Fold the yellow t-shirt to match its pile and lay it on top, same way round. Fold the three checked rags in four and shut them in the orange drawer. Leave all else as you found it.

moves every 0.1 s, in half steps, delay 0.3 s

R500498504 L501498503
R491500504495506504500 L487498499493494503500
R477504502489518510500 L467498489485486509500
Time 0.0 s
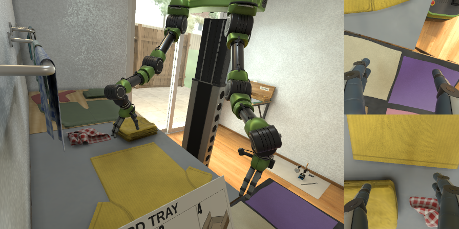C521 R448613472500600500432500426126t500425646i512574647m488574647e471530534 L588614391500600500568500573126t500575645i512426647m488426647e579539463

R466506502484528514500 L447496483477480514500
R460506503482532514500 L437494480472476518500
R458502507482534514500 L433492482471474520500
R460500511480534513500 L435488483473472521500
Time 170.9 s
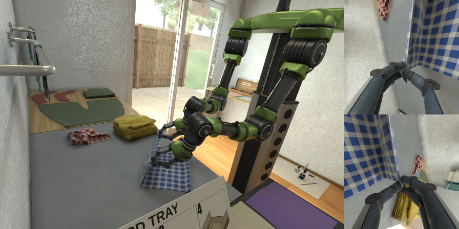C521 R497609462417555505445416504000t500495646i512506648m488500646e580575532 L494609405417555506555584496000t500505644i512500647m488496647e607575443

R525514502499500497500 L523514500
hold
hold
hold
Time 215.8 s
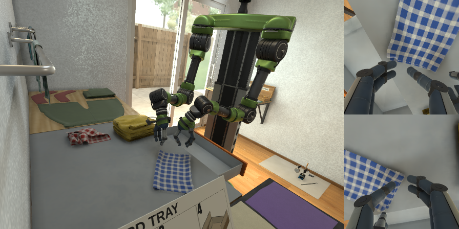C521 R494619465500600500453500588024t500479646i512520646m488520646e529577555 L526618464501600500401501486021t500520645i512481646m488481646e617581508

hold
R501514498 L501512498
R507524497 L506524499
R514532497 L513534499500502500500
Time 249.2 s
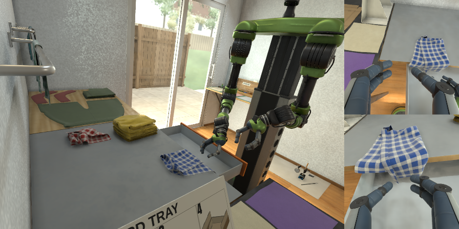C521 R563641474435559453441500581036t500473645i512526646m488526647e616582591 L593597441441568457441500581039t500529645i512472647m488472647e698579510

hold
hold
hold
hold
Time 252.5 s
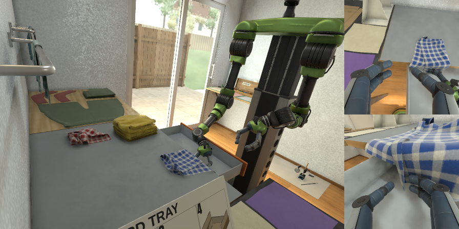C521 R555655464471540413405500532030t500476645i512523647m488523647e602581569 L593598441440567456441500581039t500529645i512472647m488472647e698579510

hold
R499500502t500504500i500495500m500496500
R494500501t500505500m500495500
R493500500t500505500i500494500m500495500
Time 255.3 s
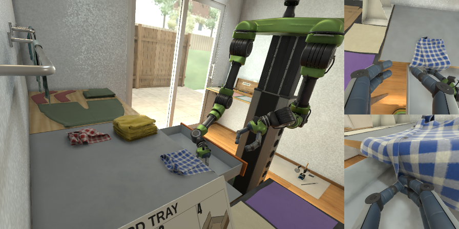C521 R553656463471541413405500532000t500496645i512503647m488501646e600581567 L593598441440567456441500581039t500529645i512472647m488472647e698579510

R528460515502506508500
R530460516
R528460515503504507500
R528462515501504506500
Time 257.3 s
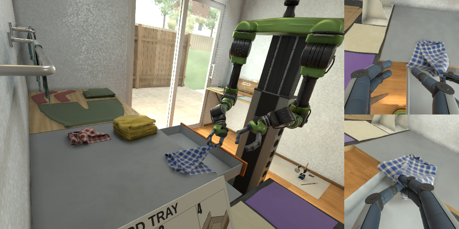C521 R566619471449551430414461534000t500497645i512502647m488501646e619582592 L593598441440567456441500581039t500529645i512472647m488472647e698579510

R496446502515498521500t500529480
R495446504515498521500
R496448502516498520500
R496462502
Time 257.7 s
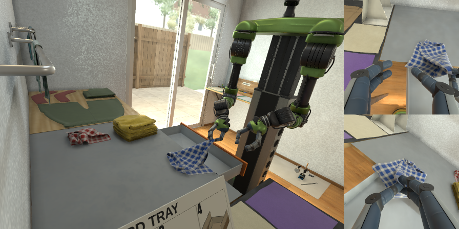C521 R565610472444551434419448528000t500497644i512502647m488500646e618582591 L593598441440567456441500581039t500529645i512472647m488472647e698579510

hold
Rm500478486
R502498501501500503500
hold
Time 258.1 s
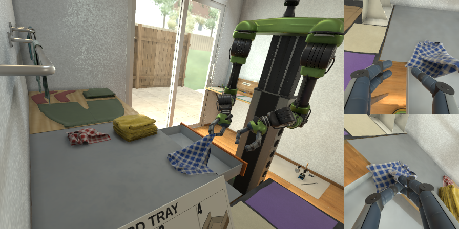C521 R564603472441550437424440524000t500497644i512502647m488500646e616582589 L593598441440567456441500581039t500529645i512472647m488472647e698579510

R502498501
hold
hold
hold
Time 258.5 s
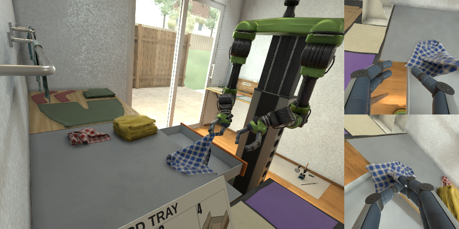C521 R564603472440550437424439523000t500497644i512502647m488500646e616582589 L593598441440567456441500581039t500529645i512472647m488472647e698579510

hold
hold
hold
hold
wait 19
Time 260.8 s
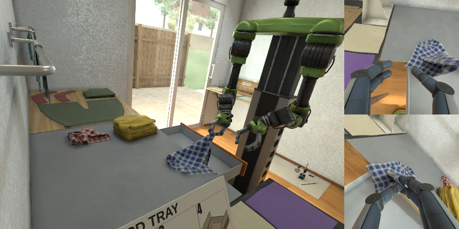C521 R564603472440550437424439523000t500498644i512502647m488499646e616582589 L593598441440567456441500581039t500529645i512472647m488472647e698579510

hold
hold
hold
hold
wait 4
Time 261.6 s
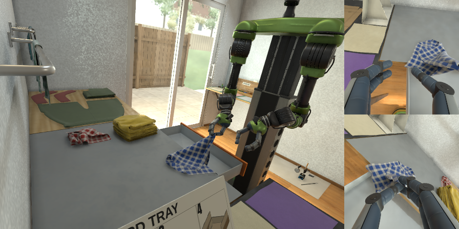C521 R564603472440550437424439523000t500498644i512502647m488500646e616582589 L593598441440567456441500581039t500529645i512472647m488472647e698579510

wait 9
R494484501500498507500 L502502504498500503500
R490468501502498515500 L505506508497500505500
R486456500502498523500 L508510510497500505500
R486450500500498526500 L507510511497500505500
R486452500500498526500 L507510511496500507500
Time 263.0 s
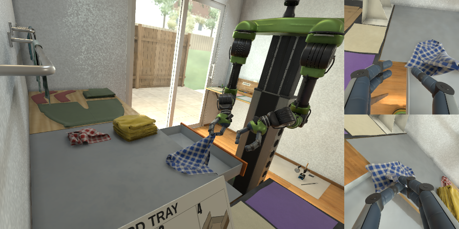C521 R563602472440549437425437523000t500498644i512502647m488500646e616582589 L593598441440566456441500581039t500529645i512472647m488472647e699578511

R486450500500498526500 L505510510494500506500
R486452500502498527500 L507510511494500506500
R486450500502498527500 L505508510496500507500
R484450499502498527500 L508510510496500507500
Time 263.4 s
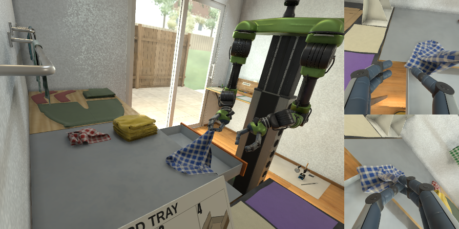C521 R561594472434540436435427522000t500498644i512502647m488500646e616582588 L594600443438563454441500581039t500529645i512472647m488472647e702577513

R484452499500498526500 L508510510497498505500
R485452502500498526500 L508510510497498505500
R485452502500498526500 L507510511496500507500
R487450501502500527500 L506514513496500507500
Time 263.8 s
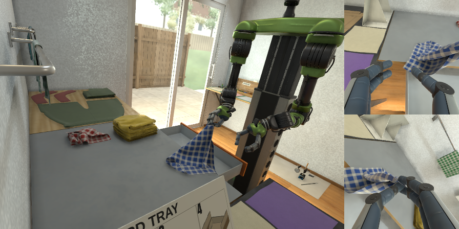C521 R558586472430530436447418520000t500498644i512502647m488500646e615582587 L595602444436560453441500581039t500529645i512472647m488472647e704575516

R490448501502502527500 L506516513494500506500
R493448500502504527500 L506516513494500506500
R493448503500506526500 L506518513496500507500
R493448503499506528500 L508518514496500507500
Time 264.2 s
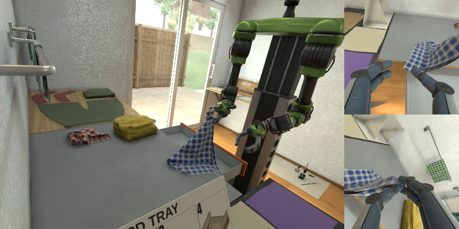C521 R555577472426520435459411519000t500498644i512502647m488499645e615582587 L596604446434557451440500580039t500529645i512472647m488472647e707574518

R493448503499506528500 L508518514495500508500
R493448503502506527500 L509518513493500507500
R494446501502504527500 L507518511494500506500
R493448500502504527500 L507516511496500507500
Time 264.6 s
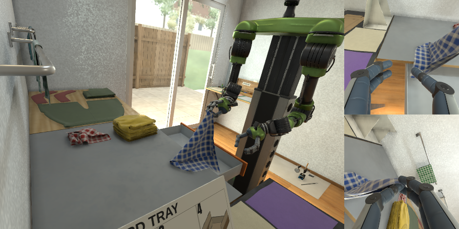C521 R554569472422508438474405519000t500498644i512501647m488500646e614582586 L597607448432553449440500580039t500529645i512472647m488472647e710572520

R493450500500504526500 L507516511496500507500
R494464501500504519500 L505512510
hold
hold
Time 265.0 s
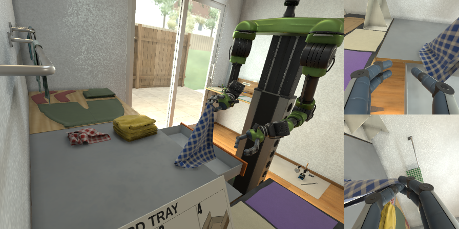C521 R552560472420497440490402519000t500498644i512501647m488500645e613583584 L598610450430549448440500580039t500529645i512472647m488472647e713571521

hold
hold
hold
hold
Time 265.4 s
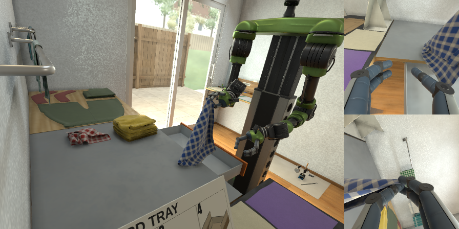C521 R552556472420492441496402519000t500498644i512501647m488499645e613583583 L599611451429547447440500580039t500529645i512472647m488472647e713570521

hold
hold
hold
hold
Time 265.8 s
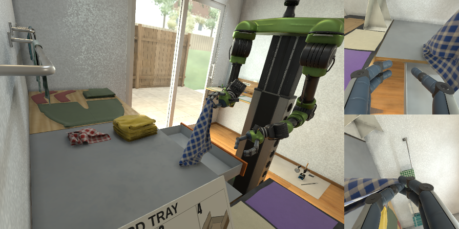C521 R552556472420492441496402519000t500498644i512501647m488498645e613583583 L598611451429547447440500580039t500529645i512472647m488472647e713570521

hold
hold
hold
hold
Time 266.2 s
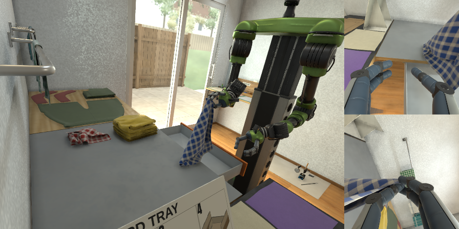C521 R552556472420492441496402519000t500498644i512501647m488498645e613583583 L599611451429547447440500580039t500529645i512472647m488472647e713570521

hold
hold
hold
hold
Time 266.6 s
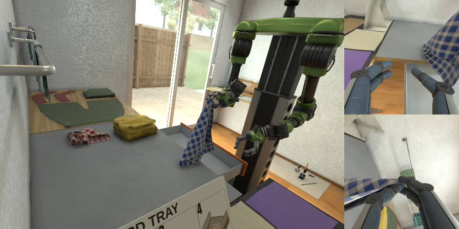C521 R552556472420492441496402519000t500498644i512501647m488498645e613583583 L598611451429547447440500580039t500529645i512472647m488472647e713570521

hold
hold
hold
hold
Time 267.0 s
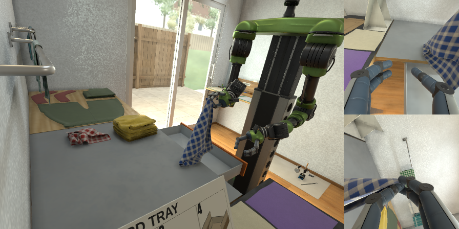C521 R552556472420492441496402519000t500498644i512501647m488498645e613583583 L598611451429547447440500580039t500529645i512472647m488472647e713570521

hold
hold
hold
hold
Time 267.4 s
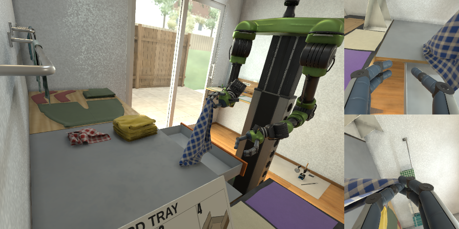C521 R552556472420492441496402519000t500498644i512501647m488498645e613583583 L598611451429547447440500580039t500529645i512472647m488472647e713570521

hold
hold
hold
hold
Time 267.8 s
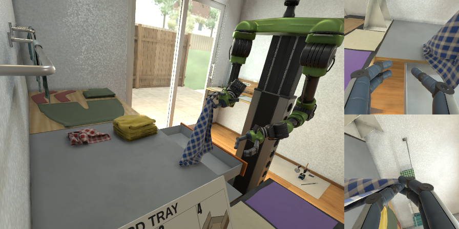C521 R552556472420492441496402519000t500498644i512501647m488498645e613583583 L598611451429547447440500580039t500529645i512472647m488472647e713570521

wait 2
L493498507499512502500i500501500m500501500
L484496514500524504500t500493499i500506499m500506499
L478496517499534506500t500497500i500504500m500504500
L475494517499538506500t500493499i500506499m500506499
L475494517499538506500t500485496i500512497m500512497
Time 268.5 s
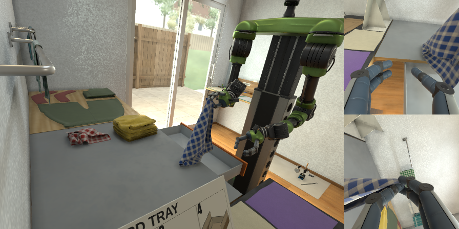C521 R552556472420492441496402519000t500498644i512501647m488498645e613583583 L597611452426546451445500583038t500528645i512473647m488473647e712571521

L475494517499538506500t500500501i500499500m500499500
L475494517499538506500t500504501i500497501m500497501
L475494517499538506500
L473494516499538506500
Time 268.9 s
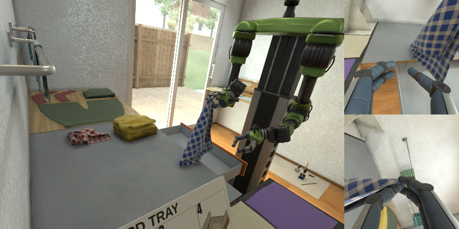C521 R552556472420492441496402519000t500498644i512501647m488498645e613583583 L593610455416543468464499593017t500517643i512482645m488482645e704574519

L473494516500538504500
L473494516500538504500
L474494519500538504500
L474494519499538506500
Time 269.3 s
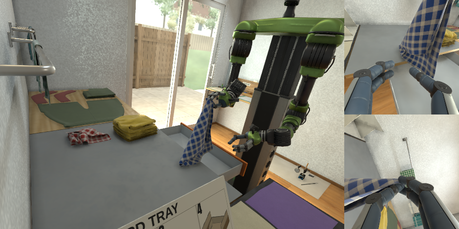C521 R552556472420492441496402519000t500498644i512501647m488498645e613583583 L588609458409539487485499599031t500525645i512477647m488476647e697578513

L472494518499538506500
L472494518499538506500
L472494518499538506500
L469500519500536504500
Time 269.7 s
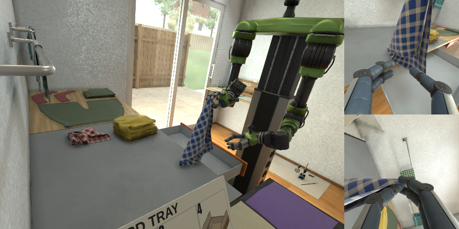C521 R552556472420492441496402519000t500498644i512501647m488498645e613583583 L584608461407537507507499600031t500525645i512476647m488476647e690581505

L466506521501536506500
L462512523502536504500
L460514522502536504500
L460514522501536503500
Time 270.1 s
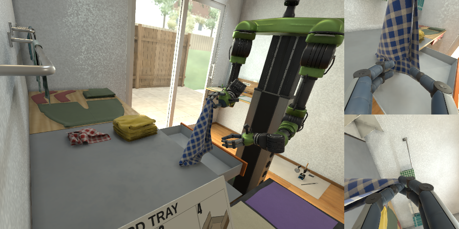C521 R552556472420492441496402519000t500498644i512501647m488498645e613583583 L578608465410534526528500596031t500525645i512476647m488476647e683582496

L461514520501534503500
L473508516501524503500
L486504510500514500500
hold
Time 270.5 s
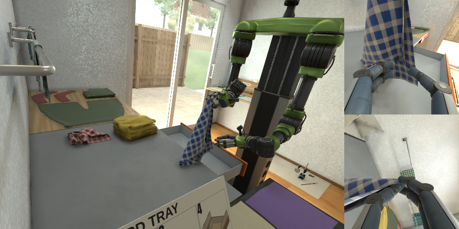C521 R552556472420492441496402519000t500498644i512501647m488498645e613583583 L571611469416531545547500588031t500525645i512476647m488476647e673582486

hold
hold
hold
hold
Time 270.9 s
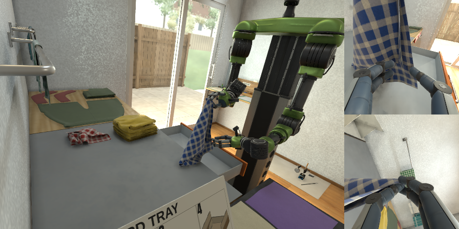C521 R552556472420492441496402519000t500498644i512501647m488498645e613583583 L570611470419531550553500585031t500525645i512476647m488476647e670582484

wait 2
L495500504500498500500
L489502510500494500500
L485504512500492500500
L484506514499492502500
